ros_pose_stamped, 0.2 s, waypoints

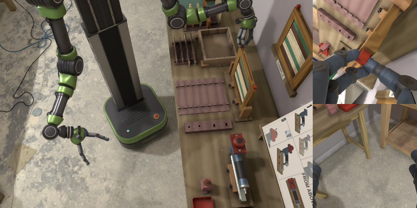R 516 -348 186, 74 37 -56, 41 -91 -6, 126, tips 0 -75 146, 12 74 147, -12 74 147. L 414 605 300, 46 -40 -80, 6 91 -41, 0, tips 0 7 144, 12 -15 147, -12 2 142. Base. Camera 1074 -216 1395, -46 18 -87, 48 88 -7
right_pose: {position: {x: 0.5155, y: -0.3478, z: 0.1862}, orientation: {x: -0.867, y: -0.171, z: -0.452, w: 0.122}}
right_gripper: {position: 0.1261}
right_thumb: {thumb_x: 0.0000, thumb_y: -0.0748, thumb_z: 0.1456}
right_index: {index_x: 0.0115, index_y: 0.0736, index_z: 0.1467}
right_middle: {middle_x: -0.0115, middle_y: 0.0736, middle_z: 0.1467}
left_pose: {position: {x: 0.4142, y: 0.6055, z: 0.3003}, orientation: {x: -0.020, y: 0.947, z: -0.214, w: 0.238}}
left_gripper: {position: 0.0000}
left_thumb: {thumb_x: 0.0000, thumb_y: 0.0071, thumb_z: 0.1441}
left_index: {index_x: 0.0115, index_y: -0.0149, index_z: 0.1472}
left_middle: {middle_x: -0.0115, middle_y: 0.0017, middle_z: 0.1419}
base: {forward: 0.0000, left: 0.0000, turn_left: 0.000}

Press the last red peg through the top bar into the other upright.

right_pose: {position: {x: 0.5157, y: -0.3474, z: 0.1864}, orientation: {x: -0.867, y: -0.171, z: -0.452, w: 0.121}}
left_pose: {position: {x: 0.4137, y: 0.6043, z: 0.2903}, orientation: {x: -0.020, y: 0.948, z: -0.214, w: 0.236}}
left_thumb: {thumb_x: 0.0000, thumb_y: -0.0094, thumb_z: 0.1360}
left_index: {index_x: 0.0115, index_y: 0.0113, index_z: 0.1342}
left_middle: {middle_x: -0.0115, middle_y: 0.0089, middle_z: 0.1382}
base: {forward: 0.0000, left: -0.0001, turn_left: 0.000}
